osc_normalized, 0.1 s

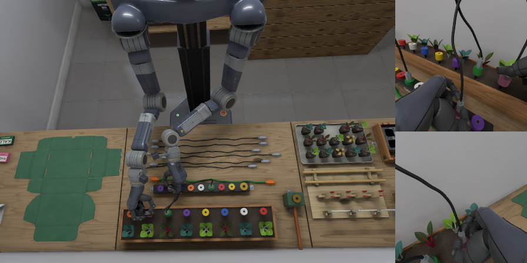R 709 -197 122, 55 50 -67, 69 -72 2, 8, tips 21 31 107, 18 63 108, 6 45 63, -10 43 56, -22 42 51. L 598 -127 59, 50 -46 -73, -70 -71 -3, 9, tips 20 -29 107, 18 -62 108, 7 -45 63, -10 -43 57, -22 -42 51. Base. Camera 760 55 1143, -37 -4 -93, 2 100 -5

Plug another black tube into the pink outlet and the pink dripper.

[0.000, 0.003, 0.031, -0.013, 0.022, 0.000, 0.83, -0.006, -0.002, 0.000, 0.000, 0.000, 0.000, 0.000, -0.006, 0.013, 0.000, -0.006, 0.025, 0.005, -0.011, 0.029, -0.001, 0.004, 0.031, -0.016, 0.001, -0.004, 0.82, 0.000, 0.000, 0.000, 0.000, 0.000, 0.000, 0.000, -0.006, 0.013, 0.000, -0.006, 0.000, 0.006, 0.013, 0.013, 0.000, 0.000, 0.000]
